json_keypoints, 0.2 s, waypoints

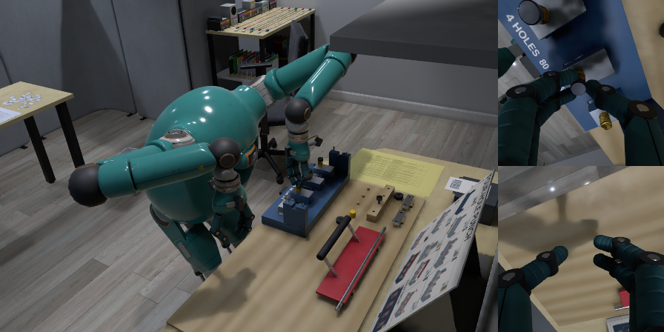R 349 -344 144, -1 -1 -100, 30 95 -1, 28, tips 0 -23 145, 12 22 146, -12 21 146. L 355 -6 106, 0 0 -100, 85 -52 0, 7, tips 0 13 145, 12 -12 147, -12 -12 146. Base. Camera 886 -1003 852, -50 70 -52, 84 54 -7
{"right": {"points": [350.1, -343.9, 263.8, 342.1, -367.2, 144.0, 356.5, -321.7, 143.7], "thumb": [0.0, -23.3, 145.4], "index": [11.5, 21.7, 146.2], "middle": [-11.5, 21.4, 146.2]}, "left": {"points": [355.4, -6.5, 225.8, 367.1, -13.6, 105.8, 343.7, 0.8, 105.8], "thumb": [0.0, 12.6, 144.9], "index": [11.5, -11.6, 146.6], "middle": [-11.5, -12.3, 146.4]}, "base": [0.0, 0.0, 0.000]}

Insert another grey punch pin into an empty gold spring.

{"right": {"points": [350.1, -343.8, 263.8, 342.0, -367.5, 144.0, 356.6, -321.4, 143.6], "thumb": [0.0, -23.4, 145.4], "index": [11.5, 21.8, 146.1], "middle": [-11.5, 21.5, 146.2]}, "left": {"points": [355.4, -6.5, 224.0, 363.8, -11.7, 104.0, 346.8, -1.2, 104.0], "thumb": [0.0, 2.5, 140.8], "index": [11.5, -3.4, 143.6], "middle": [-11.5, -4.2, 143.3]}}
